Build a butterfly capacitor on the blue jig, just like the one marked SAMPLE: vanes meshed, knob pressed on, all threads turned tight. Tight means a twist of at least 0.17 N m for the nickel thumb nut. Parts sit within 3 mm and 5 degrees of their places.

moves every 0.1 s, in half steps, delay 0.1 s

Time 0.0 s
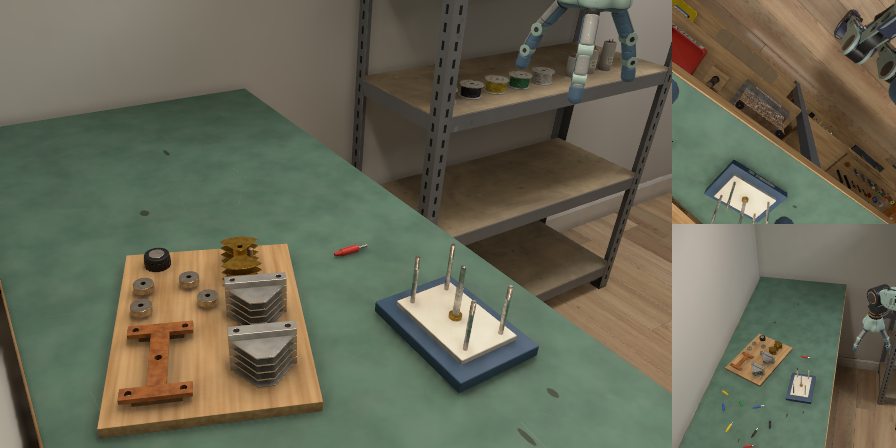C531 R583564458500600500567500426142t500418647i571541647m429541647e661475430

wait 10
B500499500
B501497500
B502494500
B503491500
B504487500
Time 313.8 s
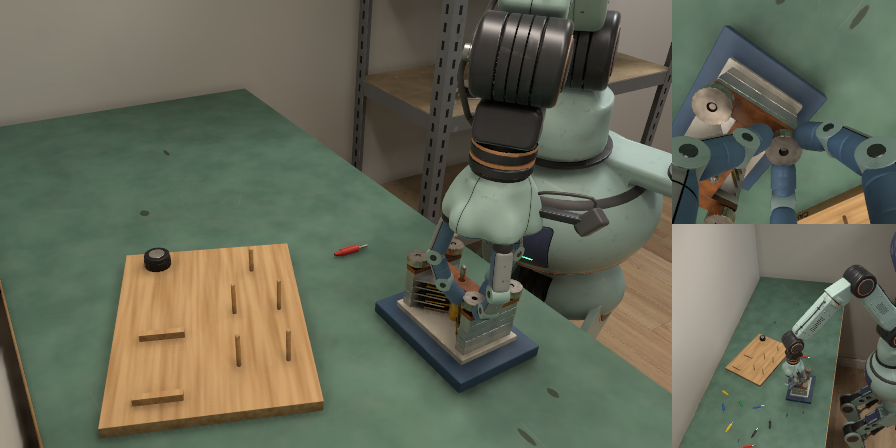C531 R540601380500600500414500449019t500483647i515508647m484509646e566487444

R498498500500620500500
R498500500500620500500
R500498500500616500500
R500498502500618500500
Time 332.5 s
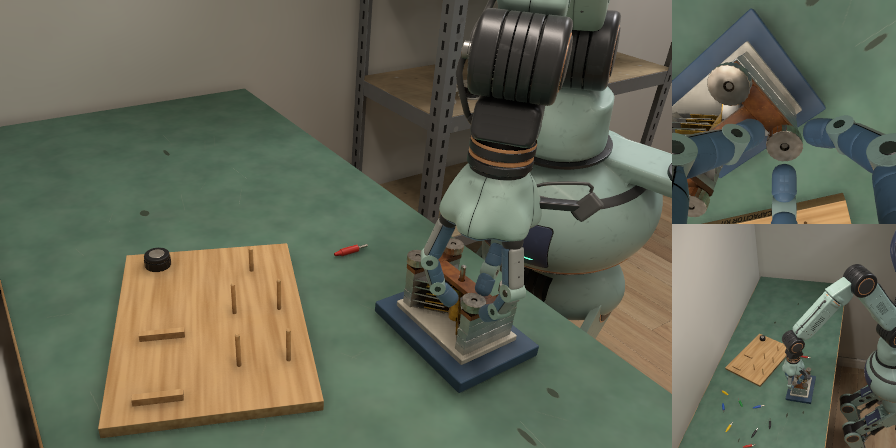C531 R539601380500600500451499413031t500477647i520512647m479512647e566486445

R500500500500384500500
R500500500500384502500
R500500500500384502500
R500500500500380500500
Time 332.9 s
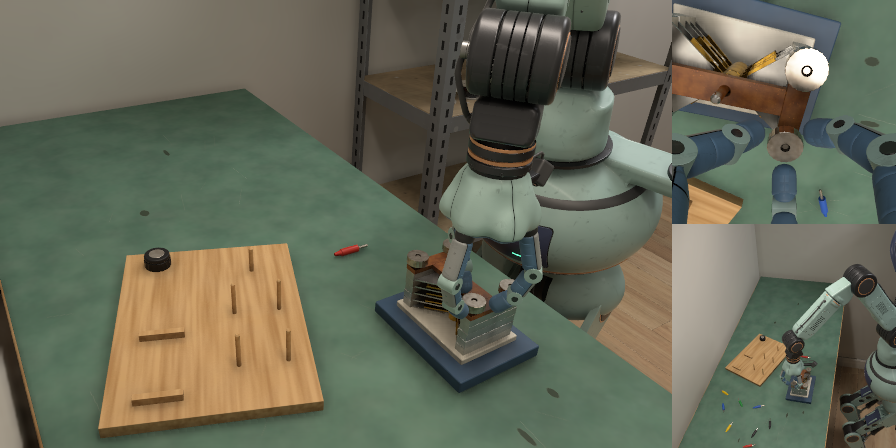C531 R539601380500600499536500407031t500477647i520512647m479512647e566486445

R500500500500380500500
R500500500500382502500
R500500500500380502500
R500500500500382500500
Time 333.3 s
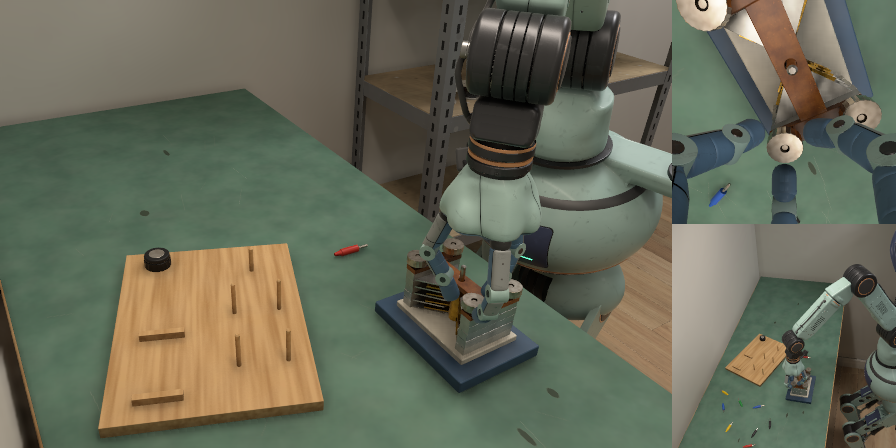C531 R539601380500600500595500470031t500477647i520512647m479512647e566486445

R500500500500384500500
R500502500500384500500
R500504500500384500500
R500504500500410500500
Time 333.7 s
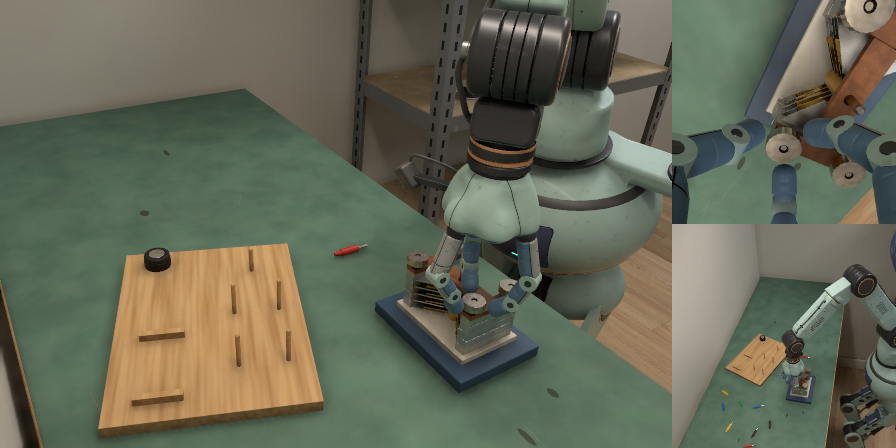C531 R539601380500600500582500557031t500477647i520512647m479512647e566486445

R500502500500454500500
hold
hold
R500500498498504500500t500505500i496498500m505497499
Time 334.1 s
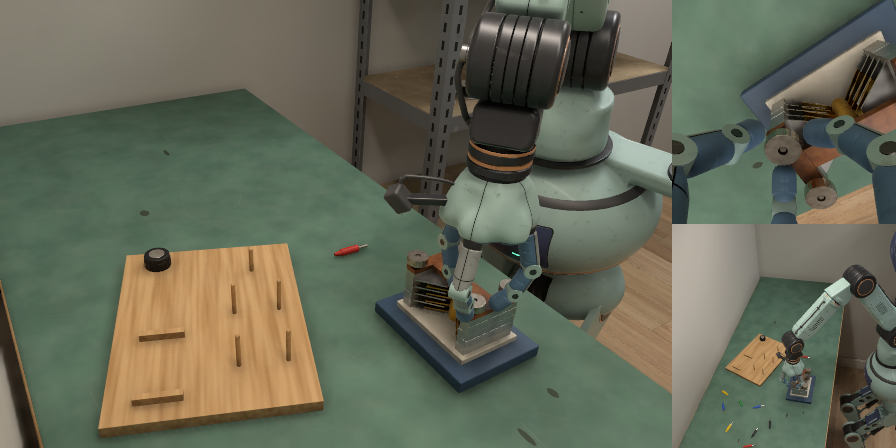C531 R539602380500600500553500585031t500477647i520512647m479512647e566487444

R500500498500510500500
R500500498500516500500t500505500i496498500m505497500
R500500498500526500500t500505500i496497500m504497500
R500500500500558500500t500505500i496497500m499500500
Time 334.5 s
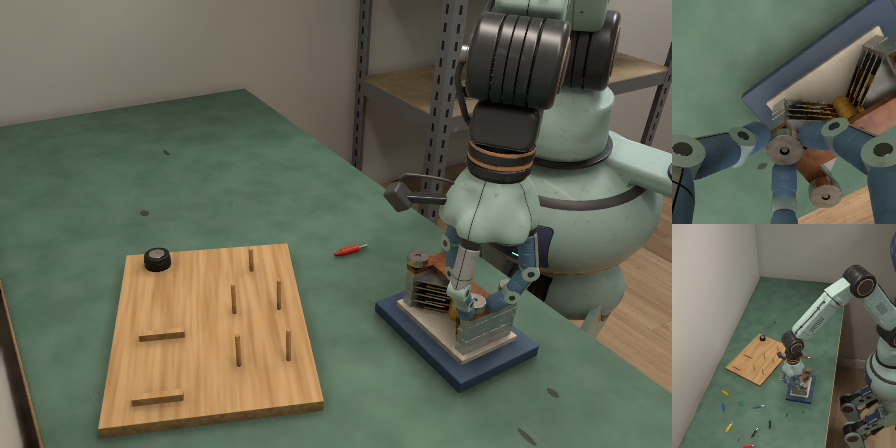C531 R539602380500600500558500581023t500481647i517510647m483510647e566487444

R500500500500590500500t500504498i494497497m507496497
R500500502500604500500t500514492i480491488m519489488
R502500500500608500500t500523486i469486478m530482478
R502498500500606500500t500525484i467485475m532481474
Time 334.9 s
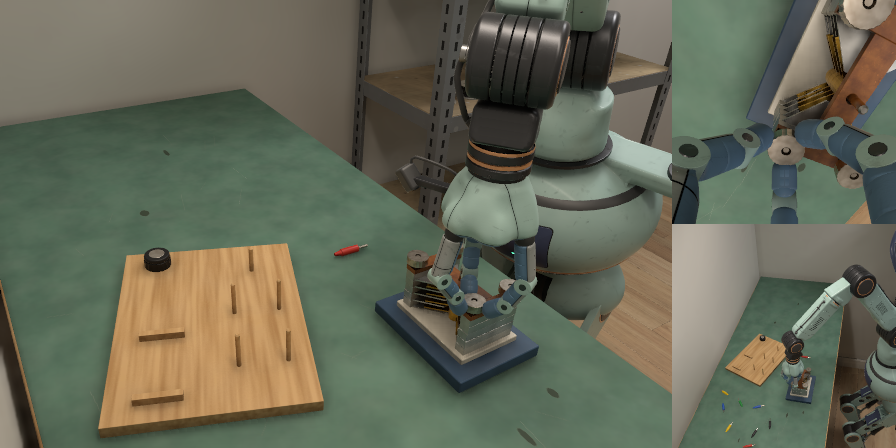C531 R539602380500600500594500534019t500484646i516507646m485509647e566487445

R502498500500610500500m531481475
R502498498500610500500i467488477
R502496498500608498500i467489477m530480476
R502496498500608498500i466489477
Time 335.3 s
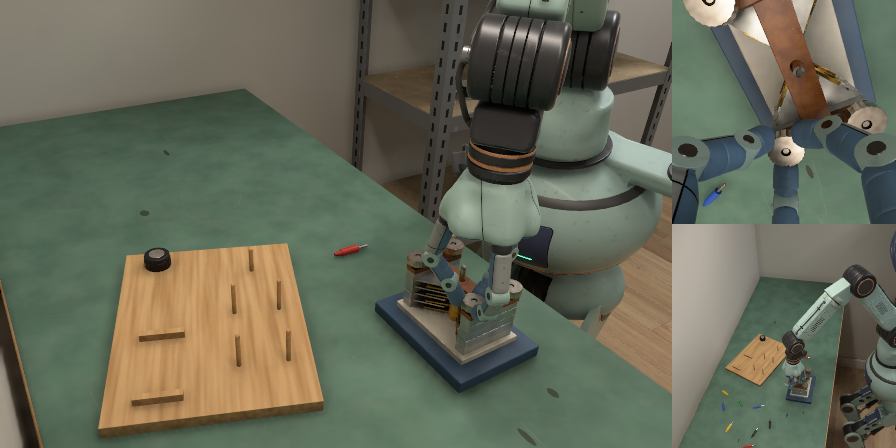C531 R539602380499600500589500455016t500485645i516505645m486510646e566487444

R502496498500608500500
R501496496500610500500
R501496496500608500500i466490477m530480476
R499496496500610500500
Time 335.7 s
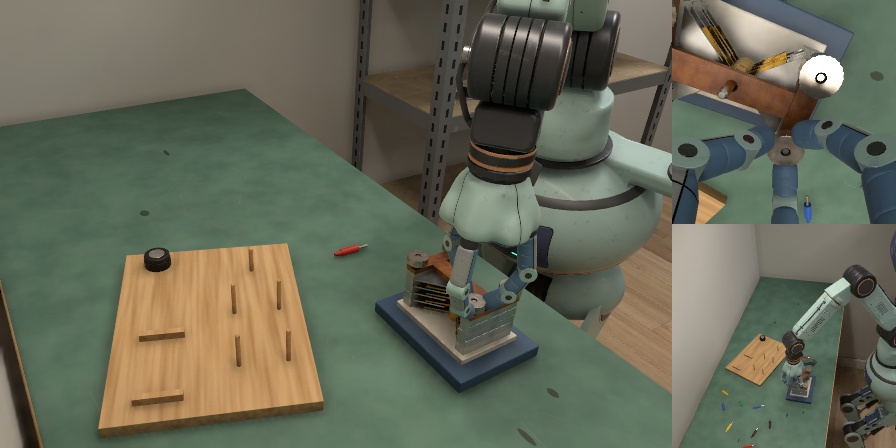C531 R539602380500600500529500404016t500485645i516505645m486509646e566487444

R499496496498610500500
R499496496498608500500
R497496496500602498500
R497496496500586498500
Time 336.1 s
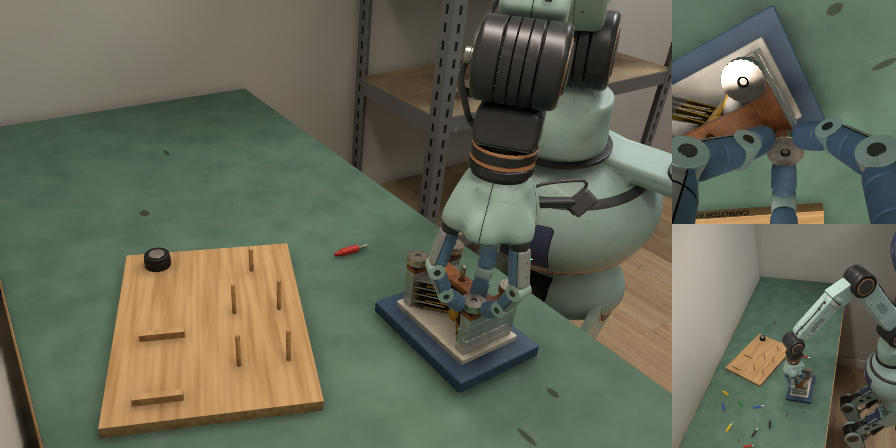C531 R540602380499600500450500414016t500485645i515506645m485509646e566487444

R497496496498568500500i466491476m531480475
R497496496498558502500
R496496499500556500500
R496496499500556500500
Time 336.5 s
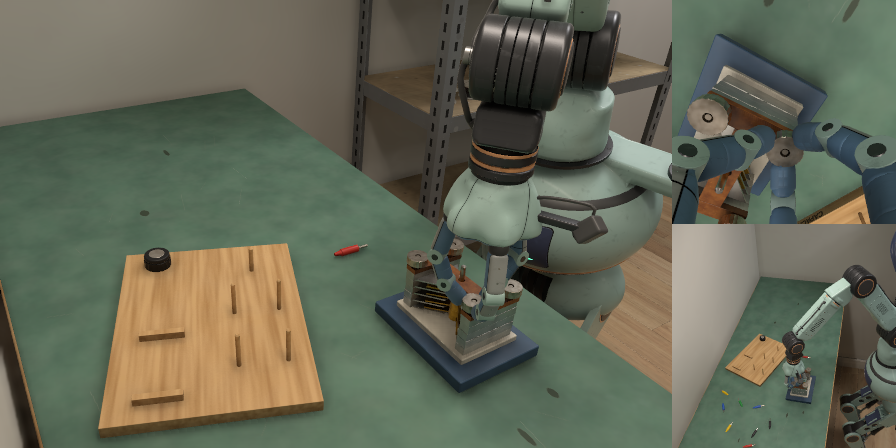C531 R540602380500600500411500454016t500485645i515507645m484508646e566487444

R496496499500556500500
R496496499498556500500
R496496499498558500500
R496496499500556500500
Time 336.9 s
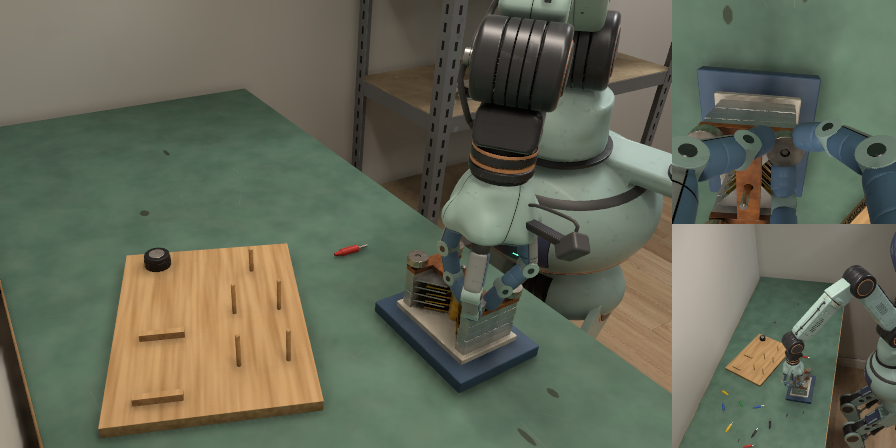C531 R540602380500600500400500495016t500485645i515506645m485509646e566487444

R496496499500554500500
R496496501498540500500t500523486i465494477m530478475
R496496501498526500500
R496496499500520500500i464496477m529474474
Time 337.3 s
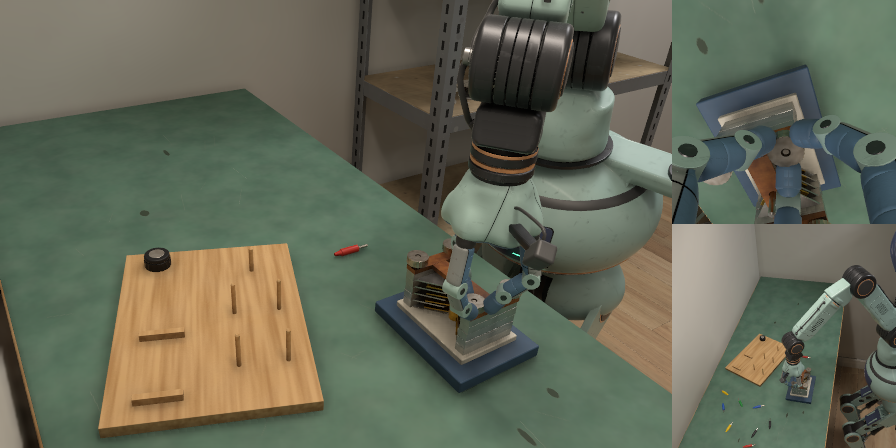C531 R540602380500600500405500531017t500485645i516504645m487512646e566487444

R496496499500520500500
R500500500500496500500i463497477m527474475
hold
Ri463498477m527473475
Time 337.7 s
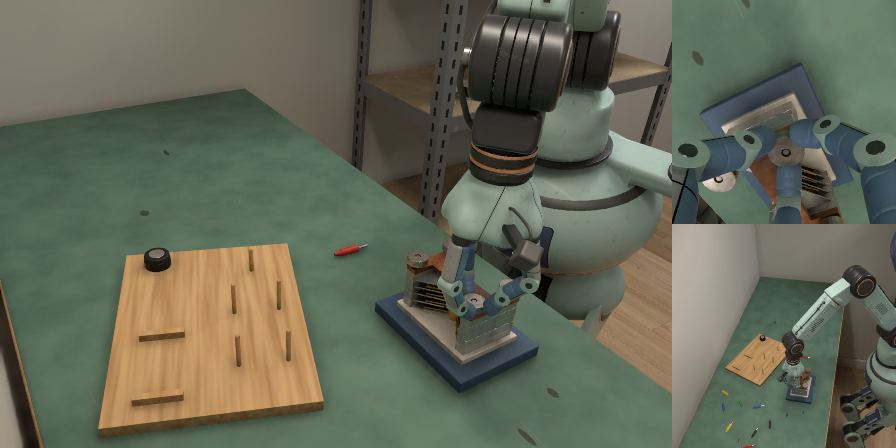C531 R540602380500600500408500539016t500486645i516504645m487512646e566487444

hold
hold
R498500502500506500500
R498500502500514500500t501522487i463499477m527472475
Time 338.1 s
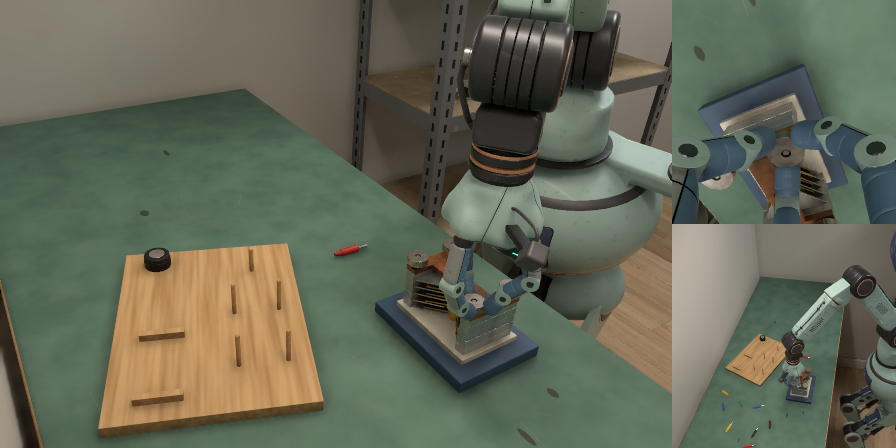C531 R540602380500600500407500537016t500486645i516505645m486511646e566487444

R498500502500516500500
R498500502498514500500
R500500502498510500500t501521487i462500477m527472474
R500500502500506500500
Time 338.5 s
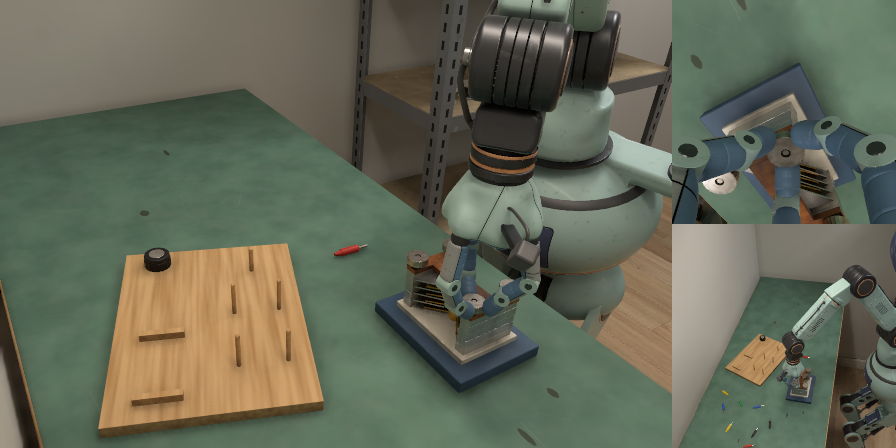C531 R540602380500600500411500545017t500485645i516505645m486511646e566487444

hold
Rt501521487i462501477m526471474
Rt501516491i469499483m524478481
R498498502t500506497i490498496m508492495
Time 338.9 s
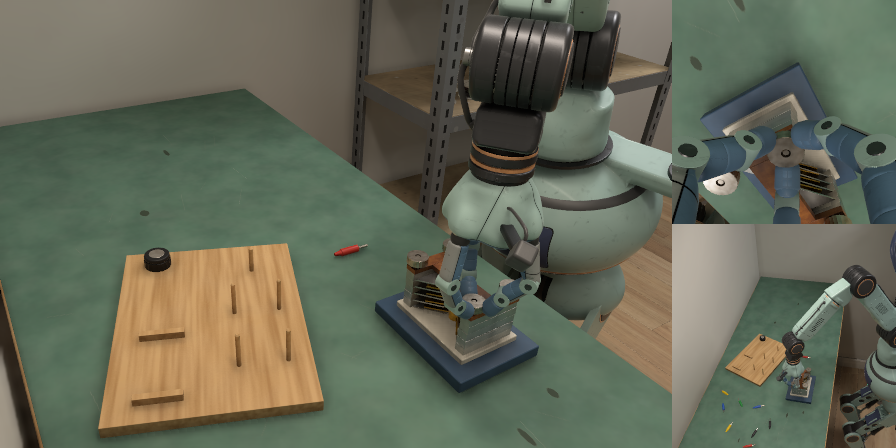C531 R540602380500600500411500546017t500486645i515505645m486511646e566487444

Rt500499500i501500500m500501500
R500496502t500497500i502502500m497501500
R500494500t500496500i503504500m496502500
R500478502500500500500
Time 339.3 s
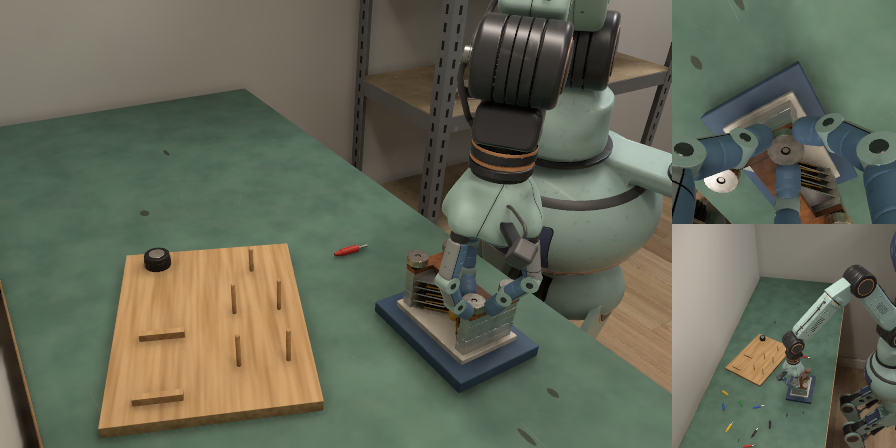C531 R540601380500600500411500546022t500482645i519505646m484513646e566487445

R505466505500494500500i502502500
R528472517500472500500t500498500i501502500m498500500
R547486532500450500500t500497500i501503500m498499500
R549502534500446500500t500497501i501503501m498499500
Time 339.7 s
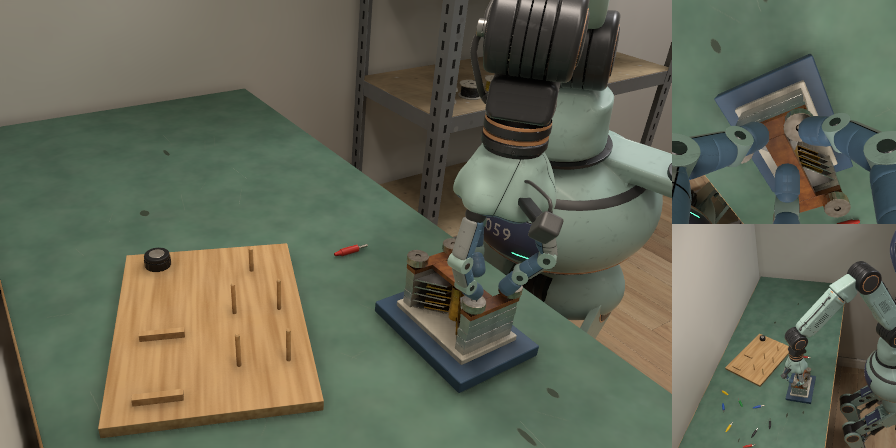C531 R544596382500600500406500533028t500479645i520508646m481513646e569484448

R542514527502454500500t500497501i501503501
R523514514502474500500
R507506505m499500500
hold
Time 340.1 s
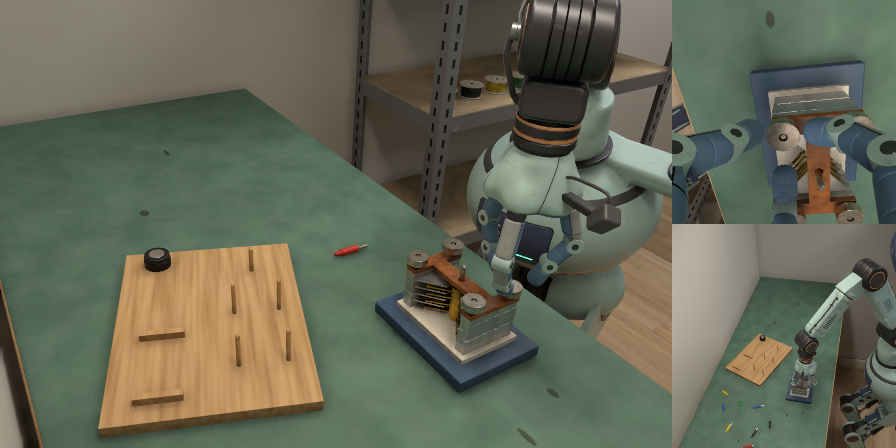C531 R551598387500600500400500506032t500476646i521511647m480513646e572481452

hold
R500506500
R502514500500500498500
R500516500
R500514500
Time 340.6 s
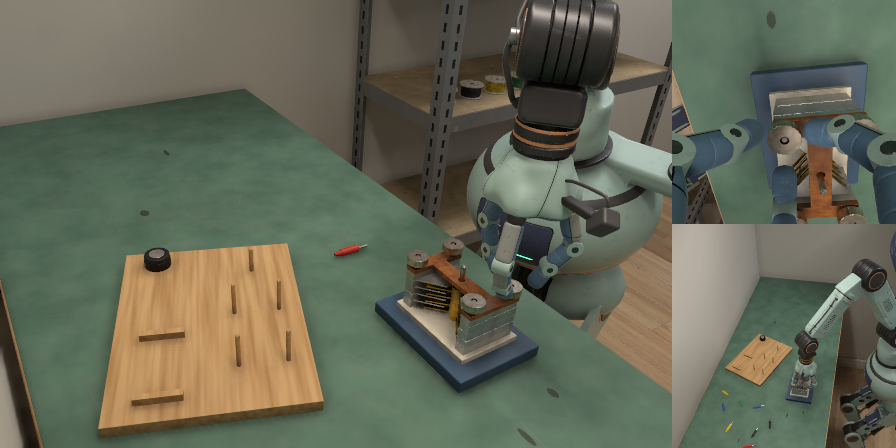C531 R551599387500600500400500507032t500476646i521512647m479513646e572481451

R500510500
hold
hold
hold
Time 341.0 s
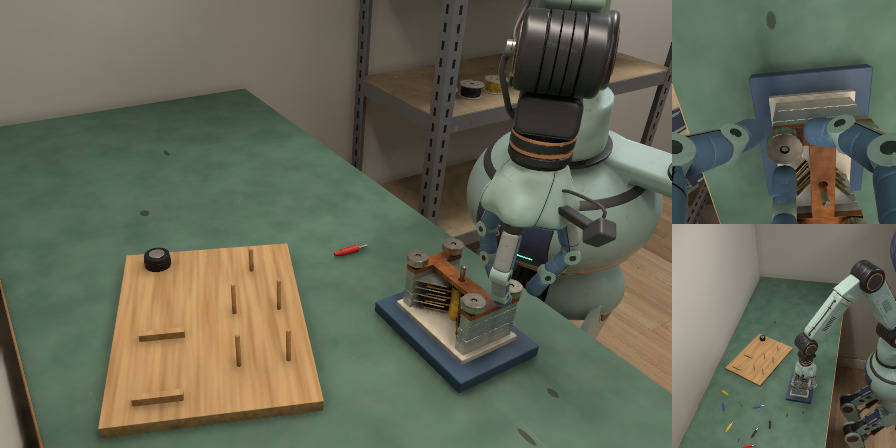C531 R551601387501600500400501507032t500476646i521512647m479513646e571482450

Rt500504500i495498500m504497500
hold
Rt500504500
Rt500504500i495497500m504498500
Rt500504500i495497500m504498500
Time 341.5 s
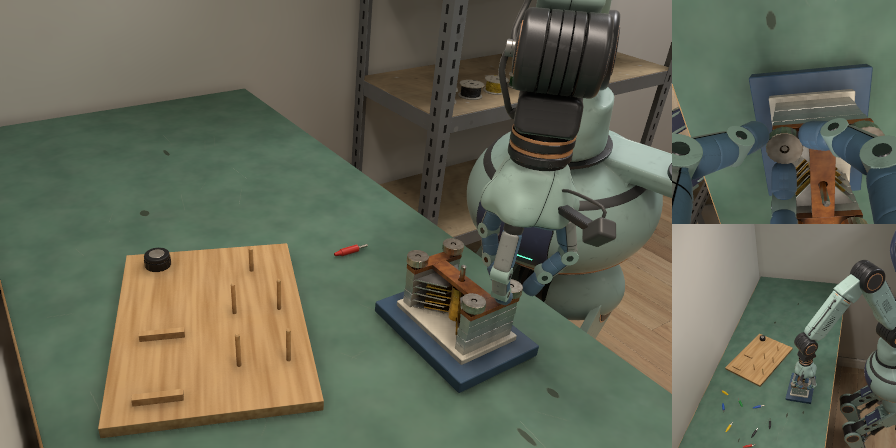C531 R551601387501600500400501507024t500480646i517510647m483510646e571482450

Rt500504500i500500499m504498500
Rt500504498i493496496m506496497
Rt500514492i480488487m519489488
Rt500519489i474485483m524486483
Rt500518490m523487485
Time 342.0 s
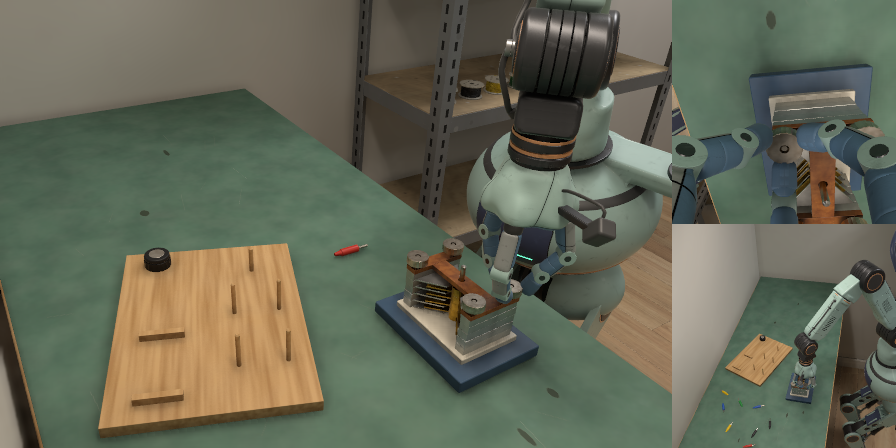C531 R551602387501600500400501507018t500483646i515509646m485509646e571482450

R502500500500512500500i477486485m521487486
R502498500500530500500m521486486
R500498500500542500500
R500500500500544500500t500520489i473485482m523483483
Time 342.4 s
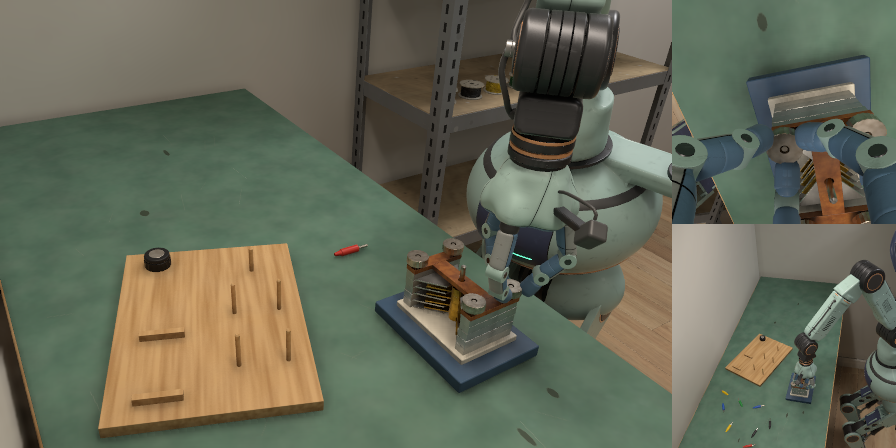C531 R551602387501600500402501521018t500483646i515508646m487510646e571482450

R500498498500546500500t500522487i469485478m525481480
R500498498500546500500t500525485i465485474m526479477
R500498498500540500500i464487474m525479478
R497498496500528500500i463489475m524480479
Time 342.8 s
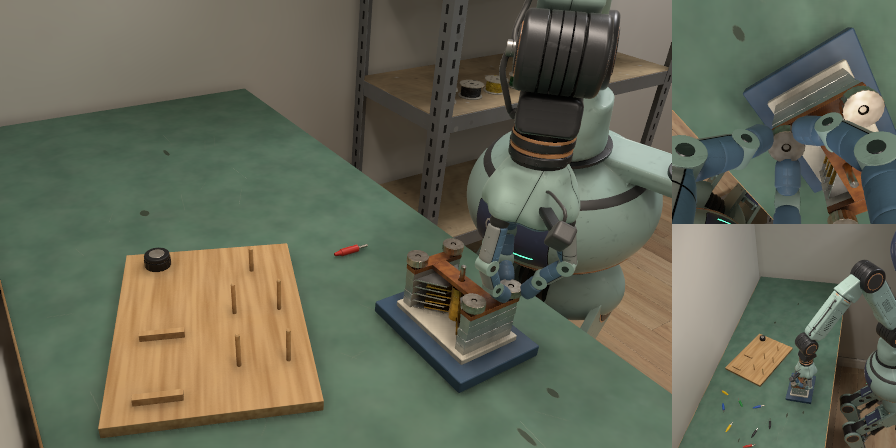C531 R551602388501600500415501552017t500484645i518504646m489509644e571482450

R497498496500520500500i462490475m523479480
R498498498500516500500
R500498502500516500500t501520488i468495481m522479482
R500500502500516500500t501522487i467495479m523477480
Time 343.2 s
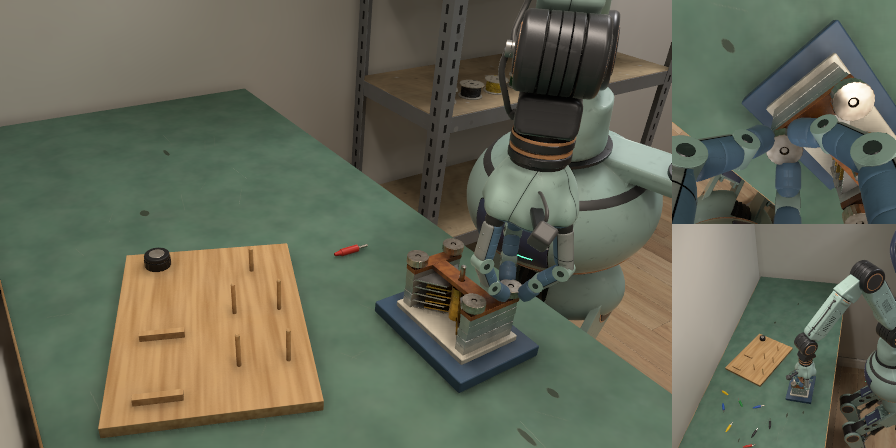C531 R551602387501600500423501564016t500484645i516502645m487511645e571482450

R500500502500522500500t501524485i464494476m525475477
R500498502500534500500t501524486i463495476m525474477
R500498502500536500500t501524486i463496476m524473477
R500498502500528500500t501523486i463498476m523471477
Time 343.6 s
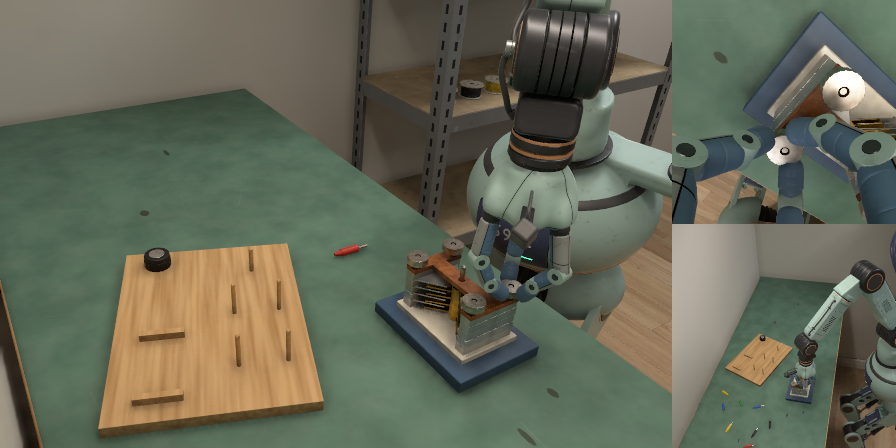C531 R551602387501600500437501578016t500485645i516501645m489513645e571482450

R500498502500520500500
R501498504500516500500t501523486i462500477m521468477
R500500502500496500500t501523486i462501477m521467476
Rt501523486i462503477m520466476
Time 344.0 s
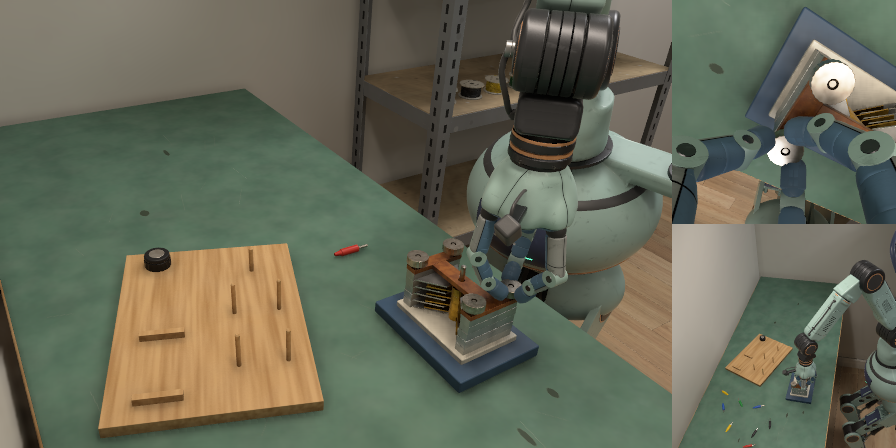C531 R551602387501600500447501585016t500485645i516500645m489514645e571482450

Rt501523486i462503477
R500500502500500500500t501523486i461504477m520465475
Rt501523486i461505477
R500498502t501513493i476503489m514478487
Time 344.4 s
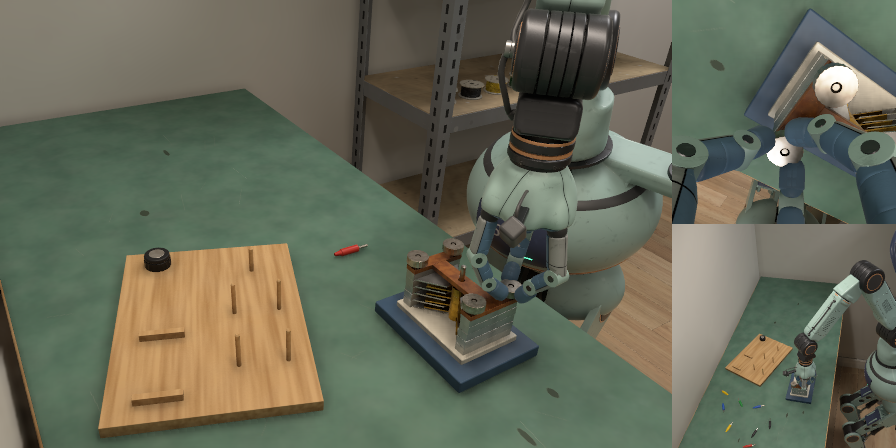C531 R551602387501600500443501582016t500485645i515501645m488513645e571482450

Rt500501499i498500499m502498499
R500496502t500498500i502501500m499501500
Rt500496500i503502500m497502500
R500490500t500495500i505506500m494501500
R500480500t500494501i505508501m492500501
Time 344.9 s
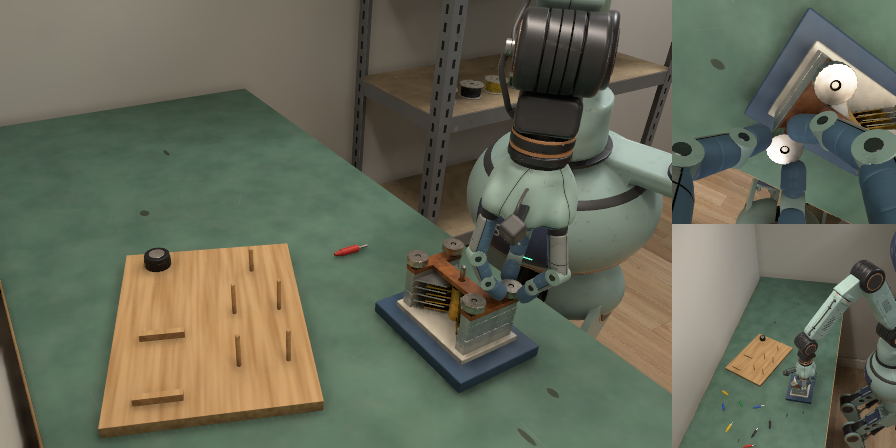C531 R551601387501600500444501583022t500482645i519501646m487515645e571482450

R494472503500496500500t500496501i503510501m494498501
R482474512500486500500i500507501m496497501
R459482522500472500500
R435494535500456502500
